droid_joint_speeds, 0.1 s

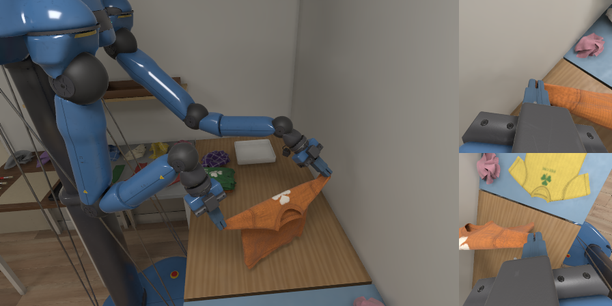R joints 17 -17 144 -2 -106 50, 350 -303 339, 33 -13 -94, -88 -40 -25, 2. L joints -27 40 55 4 -48 -42, 741 -134 335, 63 -38 -67, -76 -49 -44, 3. Torso joints 841. Camera 326 -835 895, 10 84 -53, 99 -14 -5

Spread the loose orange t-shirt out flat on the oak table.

[-0.20, -0.08, 0.05, 0.01, -0.06, 0.45, 1.00, -0.08, 0.10, -0.28, -0.14, 0.24, -0.11, 1.00, 0.000]
